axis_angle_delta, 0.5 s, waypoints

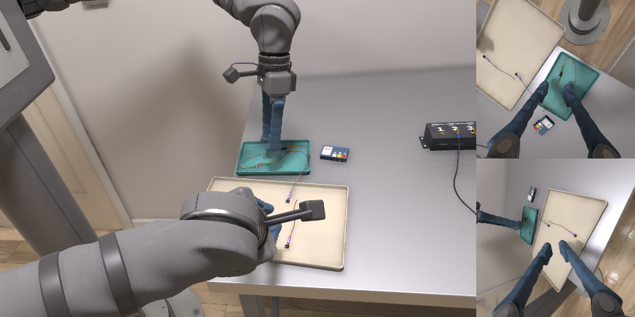R 598 -174 87, 10 70 -71, 37 -69 -63, 16. L 595 74 72, -13 -20 -97, -30 94 -15, 32. Camera 663 -581 548, -18 77 -61, 98 10 -15

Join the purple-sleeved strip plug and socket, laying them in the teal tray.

right position: 0.8 0.3 -2.0; rotation: 0.03 0.02 1.00 2.0; gripper: 0.0
left position: 2.5 -9.0 0.0; rotation: -0.32 0.42 0.85 34.6; gripper: 1.6
